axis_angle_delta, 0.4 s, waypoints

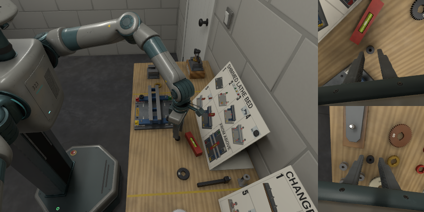R 561 -675 58, 0 0 -100, 100 -1 0, 40. L 663 -101 57, 0 0 -100, -51 -86 0, 36. Base. Camera 545 -615 769, 4 69 -72, 100 -6 0

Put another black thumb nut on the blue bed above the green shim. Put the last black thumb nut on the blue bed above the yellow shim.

right position: -0.1 -1.0 -1.1; gripper: 5.0
left position: 0.1 0.1 -1.5; rotation: -0.58 0.14 0.80 0.8; gripper: 5.1
base: 0.0 0.0 0.0
